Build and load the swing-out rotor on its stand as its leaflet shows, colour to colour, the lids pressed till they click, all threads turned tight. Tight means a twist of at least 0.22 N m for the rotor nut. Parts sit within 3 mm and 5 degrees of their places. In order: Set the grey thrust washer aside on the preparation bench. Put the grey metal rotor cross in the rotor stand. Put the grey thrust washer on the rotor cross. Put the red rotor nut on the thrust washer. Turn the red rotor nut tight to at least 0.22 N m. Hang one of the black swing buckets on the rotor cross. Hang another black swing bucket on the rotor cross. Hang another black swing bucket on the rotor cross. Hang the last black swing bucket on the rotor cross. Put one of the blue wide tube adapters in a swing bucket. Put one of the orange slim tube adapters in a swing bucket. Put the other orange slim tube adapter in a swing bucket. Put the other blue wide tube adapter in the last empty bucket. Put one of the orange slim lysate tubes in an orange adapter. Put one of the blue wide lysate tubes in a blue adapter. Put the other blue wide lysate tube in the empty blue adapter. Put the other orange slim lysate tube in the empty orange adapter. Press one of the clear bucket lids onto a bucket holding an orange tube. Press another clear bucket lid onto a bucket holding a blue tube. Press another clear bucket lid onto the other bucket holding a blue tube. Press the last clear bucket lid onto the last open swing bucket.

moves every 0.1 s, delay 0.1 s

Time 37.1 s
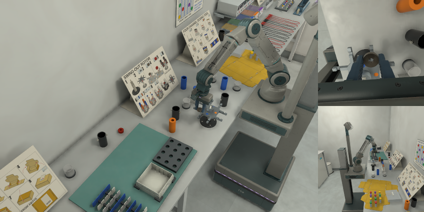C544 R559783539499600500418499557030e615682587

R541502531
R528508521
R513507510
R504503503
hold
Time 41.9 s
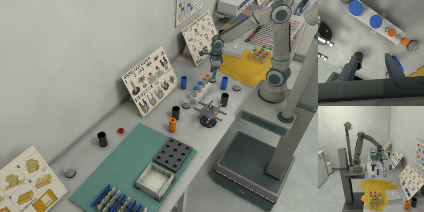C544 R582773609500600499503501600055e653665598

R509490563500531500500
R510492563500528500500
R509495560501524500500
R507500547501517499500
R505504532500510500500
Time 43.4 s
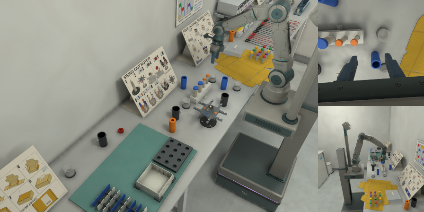C544 R588770640500600499553500585055e654667604

R501500499 B451497560
B445496569
B440496573
R500499500 B436495576
B433495579
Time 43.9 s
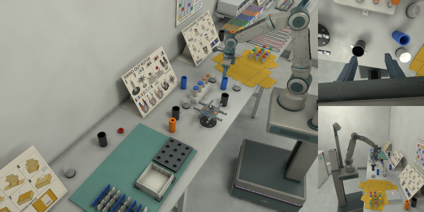C544 R602770600500600500530500595055e672667584

B432495582
R500500500 B433495580
B435495578
B439495574
B444496567
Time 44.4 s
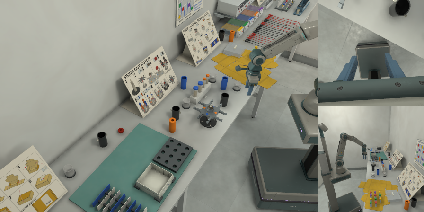C544 R630770559500600500501500600055e702667564

B450497559
B457497549
R500500501 B465498541
B475498530
R499501501 B485499516
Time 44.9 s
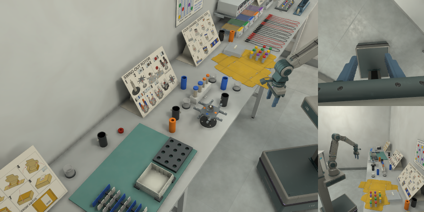C544 R655770538500600500482500598055e727667556

R498501502 B495499506
B503499504
B511499508
B518499516
B525500524
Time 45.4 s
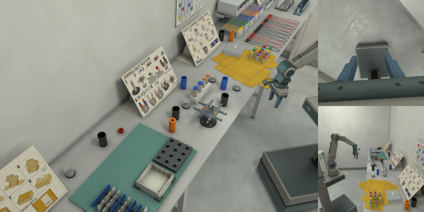C544 R656770537500600500480500598055e729667556

B532500531
R500500499 B539501534
B545501537
B550502541
B555503544
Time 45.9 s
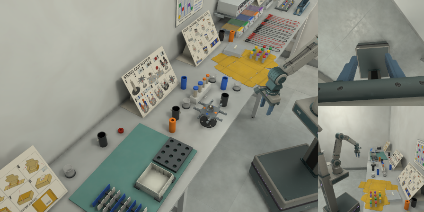C544 R640770521500600500471500596055e713667548

B560503547
R499500499 B565504549
B569504550
B572505552
B574505551
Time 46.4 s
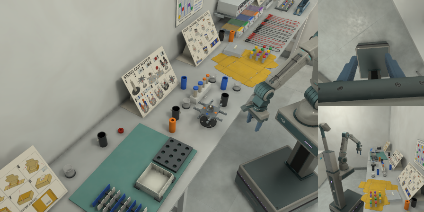C544 R616770490500600500456500590055e685667530

B575505552
B576505550
B577505550
B576505550
B575504548
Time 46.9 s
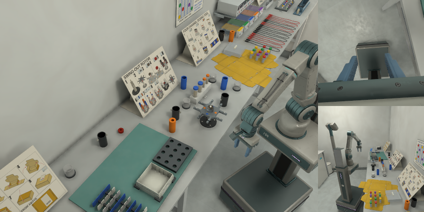C544 R596770454500600500441500581055e654667502

B573504546
B571504545
B567504545
B563503541
B558503537
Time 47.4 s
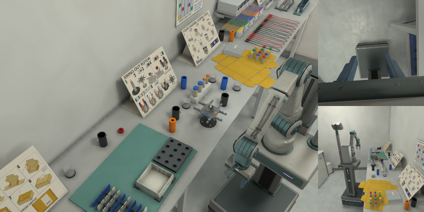C544 R581770410500600500427500568055e631667471

B554503534
B549503532
B543502526
R500500501 B536502521
B529501515
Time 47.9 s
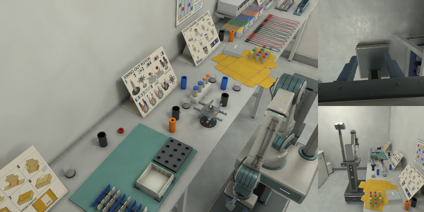C544 R576770380500600500419500558055e617667446

B522501511
B515501506
B508501504
hold
hold
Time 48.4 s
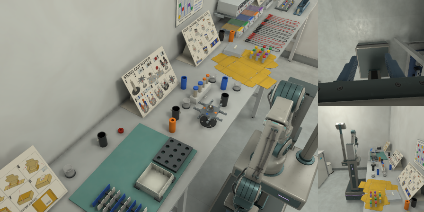C544 R574770371500600500417500556055e612667436

hold
hold
hold
hold
hold
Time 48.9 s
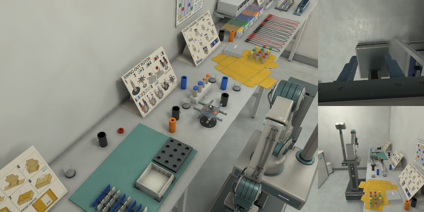C544 R574770371500600500417500556055e612667436

hold
hold
hold
R492498510500501500500 B500500500
R483497522499502501500
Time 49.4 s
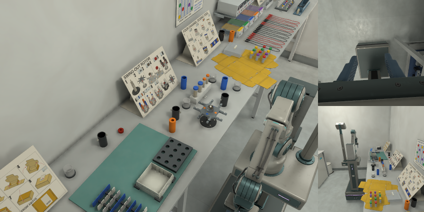C544 R575770371500600500417500555055e612667436

R471500537498504501500
R463505546498506502500
R459508551498507502500
R459510552497507502500
R459511552497508503500
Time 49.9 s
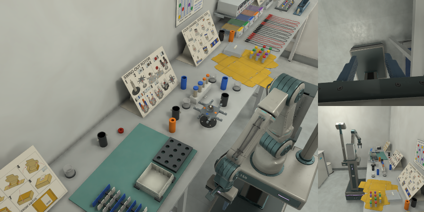C544 R557772392498600496422500563055e613665443

R458511552497509504500
R458511552497509504500
R458511552497509504500
R458511552497510504500
R459511552497511504500
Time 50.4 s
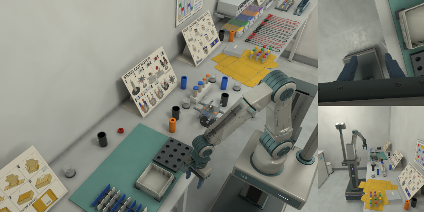C544 R535778418491599491433501574055e607666448

R459511552498511504500
R458511552498511505500
R458511552497511505500
R459511553497512505500
R458511553498511506500
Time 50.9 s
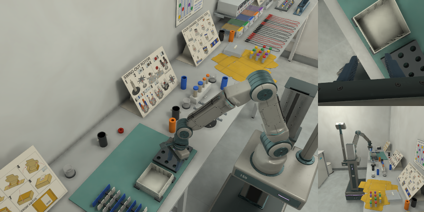C544 R514784445482598488449501586055e594670454

R458511552498511506500
R458510552498511506500
R459510552498511505500
R459511552499511506500
R459511552499511506500
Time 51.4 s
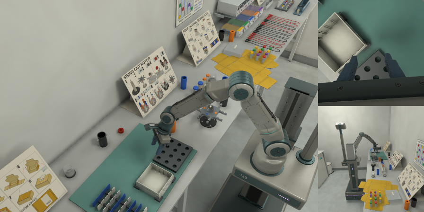C544 R494789469471595489465501594055e579679465

R458511552499511506500
R458510552499510505500
R458511552499509505500
R459511552500509505500
R459512552500508505500
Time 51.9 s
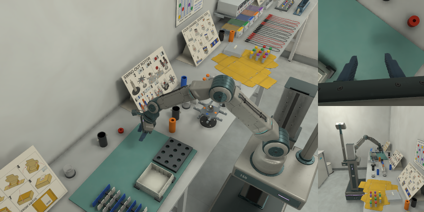C544 R469795499461592493485501599055e565693477

R459513551500508505500
R461518549500507504500
R464521545500506503500
R473522533500504503500
R483520519500503502500
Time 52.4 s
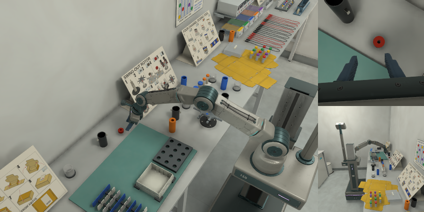C544 R450804524455589498497500600055e552718489

R493512507
hold
hold
R500499499
R498501499
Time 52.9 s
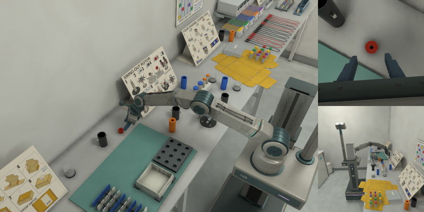C544 R447808528453589499499500600055e549727492

R493507500
R489514501
R485520501
R485523501501500501500
R488521500
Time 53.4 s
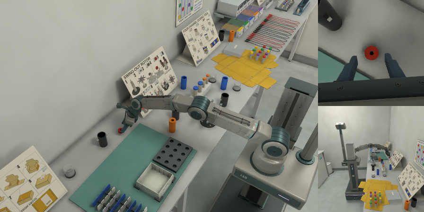C544 R442815528454589499499500600055e546737493

R491516500
R495510500
R497506500
R498502500
hold
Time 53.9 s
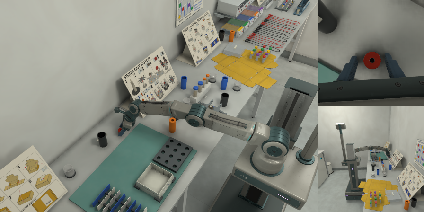C544 R438821528453588500499500600055e545749493

hold
R500500500500500500470
hold
hold
hold
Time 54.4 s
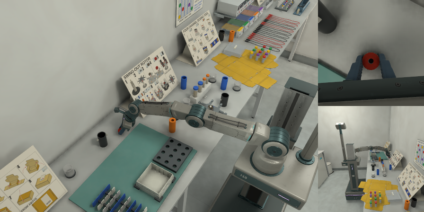C544 R438821528453588500499500600032e545751493

hold
R501499500500500500493
hold
hold
hold
R501487500
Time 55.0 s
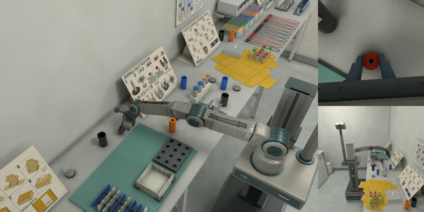C544 R438821528453588500499500600032e545750493

R504472501
R515458503
R529455505
R543457508500499500500
R554466509
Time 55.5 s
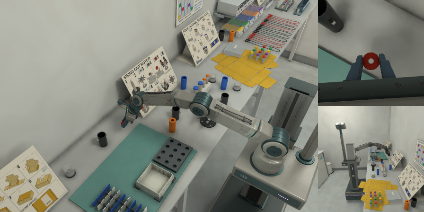C544 R446804529452588500499499600032e548730493

R562476510499498499500
R565483510
R566487511
R566490511500499499500
R567491511500498499500
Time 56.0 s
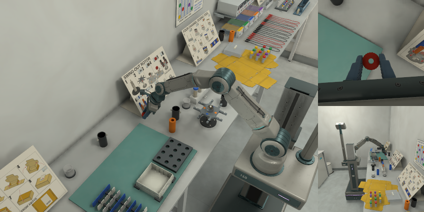C544 R478793535452588499497500600032e569698497

R567491511
R567490511499498499500
R567490511
R566491511499498499500
R566491511
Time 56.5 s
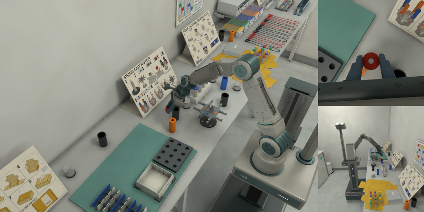C544 R509788540453588498494500600032e592682501

R566490511500499499500
R567490511500499499500
R566491511
R566491511499498500500
R566492511
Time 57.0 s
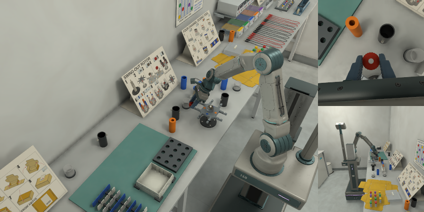C544 R546783546453588497492499600032e613673498

R565494511500499499500
R552500509
R537505506
R519505503
R507502501
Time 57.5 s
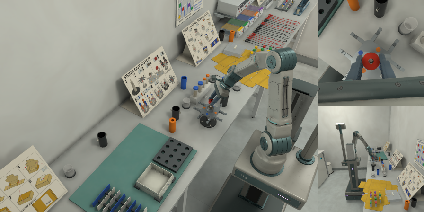C544 R572782551454589496490500600032e624669495

hold
hold
R497504499499500501500
R494508498
R494509498499500502500
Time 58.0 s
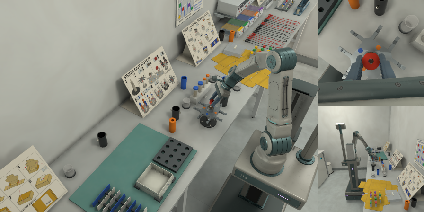C544 R572783550453588495490500600032e625670496

R496507498
R499506499
R499505500
hold
hold
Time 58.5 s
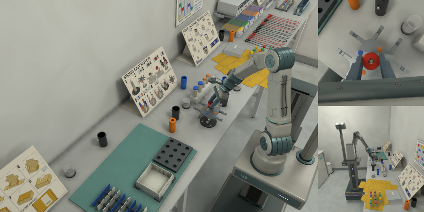C544 R571787550452588495490501600032e624671499

hold
R500502499
R500504499500500500510
R499503499
hold
hold
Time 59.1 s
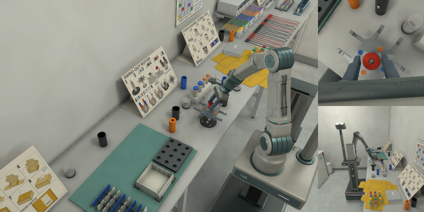C544 R571788550452588495490500600042e624671499

R500500500500499498500
R501502500501499485500
R501502500502500473500
R500501500504500470500
R501500501504500473500
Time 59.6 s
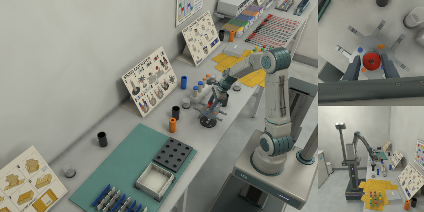C544 R571789550470595495490502599042e618671497

R502499501503500481500
R501499501502498488500
R501500500501483494500
R501500500501464497500
R500500500500453499500
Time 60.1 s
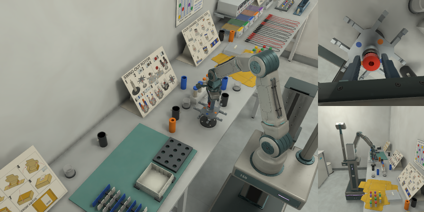C544 R572789550499600500481500598042e607672494

R500500500500450500500
R500500500500450500500
R500500500500450500500
R500500499500450500500e511500507
R500500500500450500500
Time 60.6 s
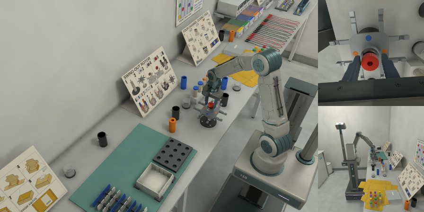C544 R572789550500600500412500548042e611672496

R501500500500451499500
R500500500500451499500
R500500500500452500500
R500500500500454500480e513502508
R500500500500468500500
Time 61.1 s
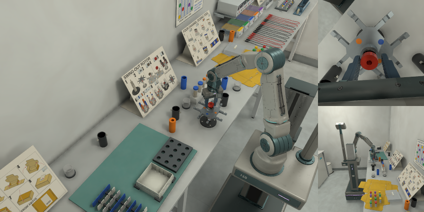C544 R572789550500600500407500463042e616673500

R500501500500486500500
R498501499500513501500
R498501499500538501500
R498501499500554501500e491499495
R498501499500558501500
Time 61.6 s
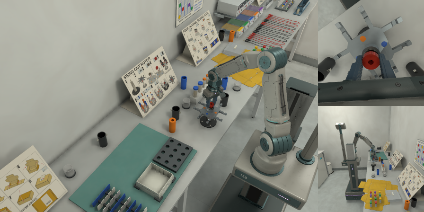C544 R573789550500600500409500459032e617673501

R498501499500559501500
R497501499500560501500
R497501499500560501500
R497501499500560501500
R497501499500560501500
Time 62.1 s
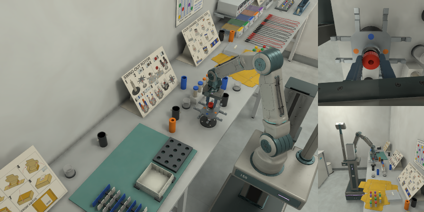C544 R573789550501600500418501557032e612672497

R497501499501560501500
R497501499501560501500e493500494
R497501499501559502500
R497501499501559502500
R497500499501560501500
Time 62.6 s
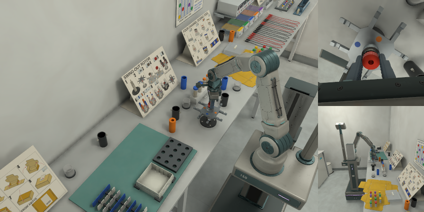C544 R573789550501600499508500600032e607673494

R497500499500560501500
R497500499501560501500
R497500499501560501500
R497500499501560501500
R497500499500559501500
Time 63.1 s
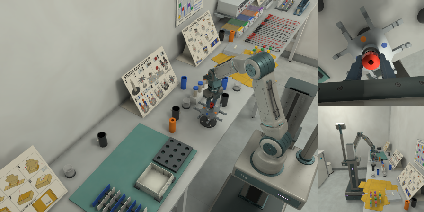C544 R573789550500600500585500553032e601673490

R497500499500559501500
R497500499500560501500e489502493
R497500499501560501500
R497500499501560501500
R497499499501560501500
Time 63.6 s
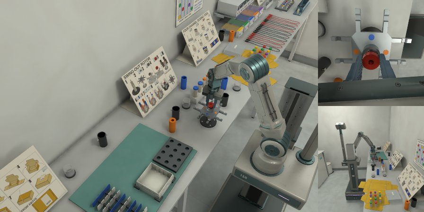C544 R573789550501600500583499444032e595674487

R498499499501560502500
R498499499501559502500
R498499499501559501500e485505491
R498499499501560501500
R498499499501560501500
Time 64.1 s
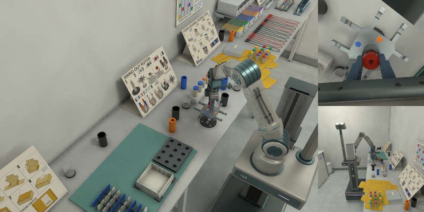C544 R573789550501600499494499400032e587677482

R498499499501560501500
R498499498501552501500
R498499498501542501500
R497498498501527500500
hold
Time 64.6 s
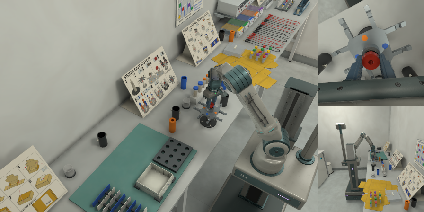C544 R573789550500600500416500445032e578682478

R497498498500504500500
hold
R500500499500500500500
hold
hold
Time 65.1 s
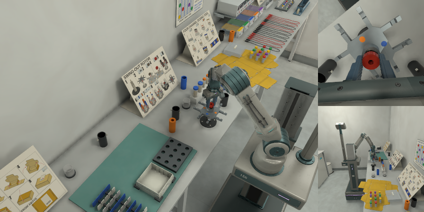C544 R573789550500600500411500454032e576683477

R499500499
hold
R500500500500500500500
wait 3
R499499499500500500510
R498499498500496500500
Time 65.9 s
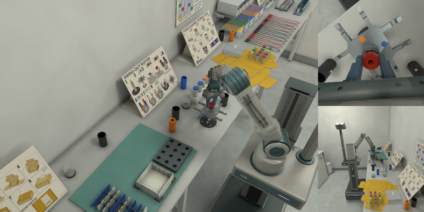C544 R573789550500600500411500454032e576683477

R498499498500478500500
R499499500500457500500
R500499501500446500500
R500500501500444500500
R500500500500443499500
